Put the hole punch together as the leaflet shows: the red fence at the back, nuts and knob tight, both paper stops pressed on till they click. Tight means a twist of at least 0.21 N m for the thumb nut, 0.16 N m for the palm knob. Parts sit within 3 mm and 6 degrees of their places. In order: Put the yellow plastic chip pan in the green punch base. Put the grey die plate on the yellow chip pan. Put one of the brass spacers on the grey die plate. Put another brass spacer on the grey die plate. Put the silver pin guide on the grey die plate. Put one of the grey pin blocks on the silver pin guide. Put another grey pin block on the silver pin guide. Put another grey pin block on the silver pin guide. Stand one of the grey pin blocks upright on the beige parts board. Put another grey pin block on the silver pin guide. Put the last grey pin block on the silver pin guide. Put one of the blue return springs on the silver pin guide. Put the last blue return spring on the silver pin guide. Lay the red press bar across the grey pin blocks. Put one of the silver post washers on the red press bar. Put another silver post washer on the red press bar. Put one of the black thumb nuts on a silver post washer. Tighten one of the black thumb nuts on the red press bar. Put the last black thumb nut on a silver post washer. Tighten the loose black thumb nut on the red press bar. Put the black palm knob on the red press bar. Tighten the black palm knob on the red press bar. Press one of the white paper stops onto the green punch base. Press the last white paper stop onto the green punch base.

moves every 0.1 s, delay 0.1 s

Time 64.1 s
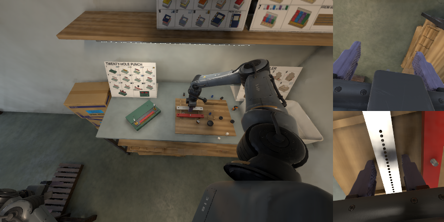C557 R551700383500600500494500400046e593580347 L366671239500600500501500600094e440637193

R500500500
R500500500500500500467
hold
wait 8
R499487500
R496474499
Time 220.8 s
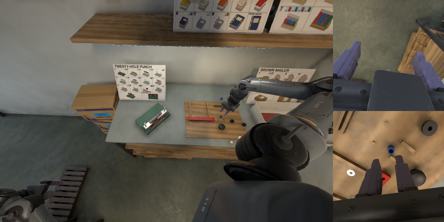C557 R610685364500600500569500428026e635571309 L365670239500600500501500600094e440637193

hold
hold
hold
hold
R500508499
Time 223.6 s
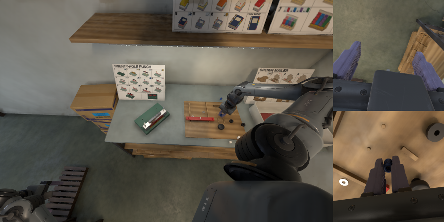C557 R608690363500600500569500428015e634572312 L366671239500600500501500600094e440637193

R447485491e494504510
R439491490e488506519
R439492490e482507525
R440493490
R440493490
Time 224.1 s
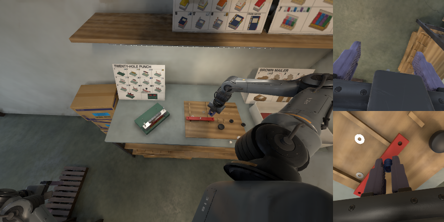C557 R578682358500600500569500428015e627574322 L366671239500600500501500600094e440637193

R440493490
R439492490
R439492490
R440492490
R440492490
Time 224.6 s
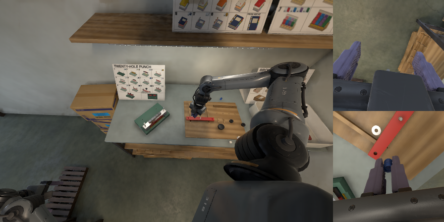C557 R545678353500600500569500428015e606575341 L366671239500600500501500600094e440637193

R440493490
R440493489
R440493489e443497519
R440492490e439495515
R440492491e441495509
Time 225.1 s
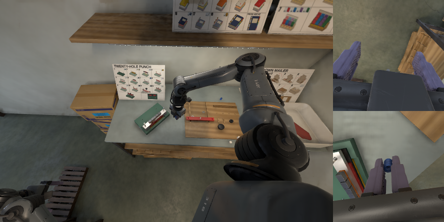C557 R512674347500600500569500428015e575574353 L366671239500600500501500600094e440637193

R440493490
R440495490
R441497490
R443498490
R451499492
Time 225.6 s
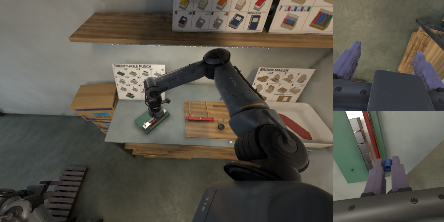C557 R479671342500600500569500428015e542573352 L366670239500600500501500600094e440637193

R460500493
R472501495
R483501497
R492500499
hold
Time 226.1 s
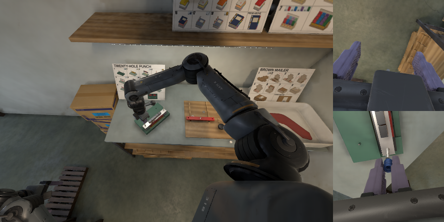C557 R462671339500600500569500428015e529574348 L366670239500600500501500600094e440637193

hold
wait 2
R500501500
R500503500e499497499
R500505500
R500505501
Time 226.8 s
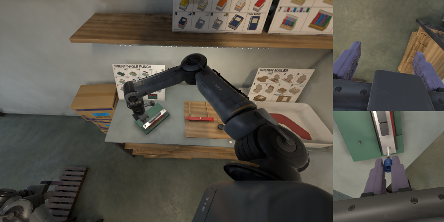C557 R462673339500600500569500428015e529575348 L366671239500600500501500600094e440637193

R501506500
R501505499
R500506500
R500506500
R500505500
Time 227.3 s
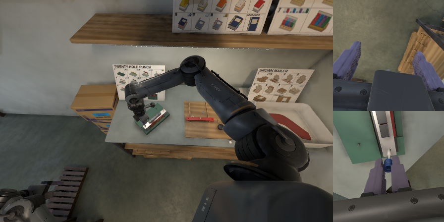C557 R462677339500600500570500428015e528577348 L366671239500600500501500600094e440637193

R500504500
R500505500
R500505500
R500505500
R500505500
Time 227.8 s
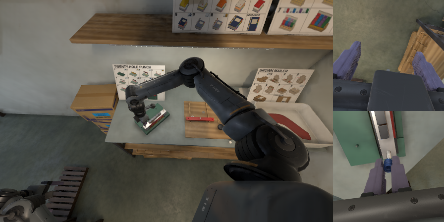C557 R462679339500600500569500428015e528579347 L366671239500600500501500600094e440637193

R500506500
R500505500
R500505500
R500505501
R500504500
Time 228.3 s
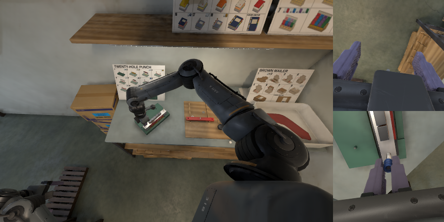C557 R462682339500600500569500428015e527580347 L366671239500600500501500600094e440637193

hold
R500500500
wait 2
R500506500
R500512500
R500515500
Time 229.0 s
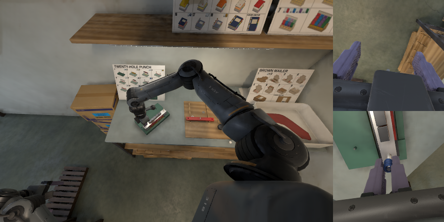C557 R462684339500600500569500428015e527582346 L366671239500600500501500600094e440637193

R500513500
R500510500
R500507500500500500514
R500504500500500500511
hold
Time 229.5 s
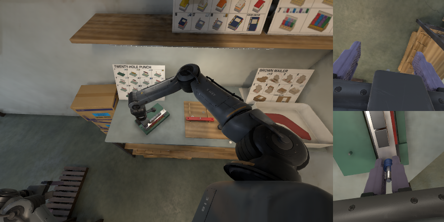C557 R462690339500600500569500428015e526585346 L366671239500600500501500600094e440637193

hold
hold
hold
R500498500
R500488500
